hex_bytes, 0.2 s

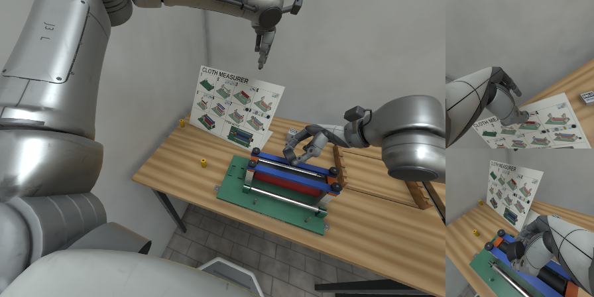R 207 352 298, -57 81 -16, 5 22 97, 38, tips 14 22 133, 25 76 136, 7 77 135, -12 47 60. L 149 201 621, 0 100 0, -35 0 -94, 24, tips 14 -23 134, 16 -79 136, 7 -47 80, -11 -43 71. Base. Camera 542, 0 73 68, 100 0 0

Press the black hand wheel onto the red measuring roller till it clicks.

62876B6EE838957948C71800800800800800800800800800800800800800800800800800800C56800800800800800800800800800800800800800800800
